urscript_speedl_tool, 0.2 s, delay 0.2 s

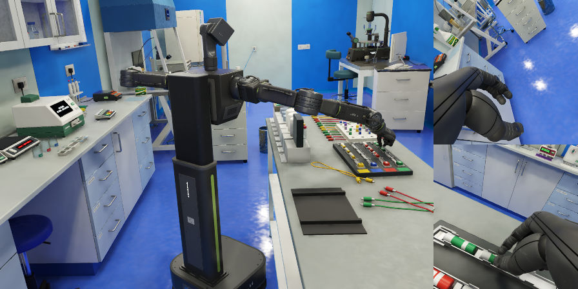R 702 563 1532, 1 91 42, 100 0 -4, 0, tips 13 31 105, 14 47 106, 6 36 62, -8 34 55, -18 33 50. L -285 479 2262, -1 100 0, 10 0 -99, 36, tips 13 -15 105, 20 -64 105, 6 -64 105, -8 -34 55, -18 -33 50. Base. Camera 614, -2 32 95, 100 6 0

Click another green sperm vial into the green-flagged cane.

speedl(in_tool([-0.004, 0.000, 0.012, 0.00, 0.00, 0.00]), a=5) # right
rq_move(255) # right
set_thumb([0.004, 0.028, -0.014]) # right
set_index([0.005, -0.029, -0.014]) # right
set_middle([0.000, 0.001, -0.006]) # right
set_ring([0.000, 0.000, 0.000]) # right
set_little([0.000, 0.000, -0.005]) # right
speedl(in_tool([0.000, 0.000, 0.000, 0.00, 0.00, 0.00]), a=5) # left
rq_move(141) # left
set_thumb([0.000, 0.000, 0.000]) # left
set_index([0.000, 0.000, 0.000]) # left
set_middle([0.000, 0.000, 0.000]) # left
set_ring([0.000, 0.000, 0.000]) # left
set_little([0.000, 0.000, 0.000]) # left
set_base([0.000, 0.000, 0.00])
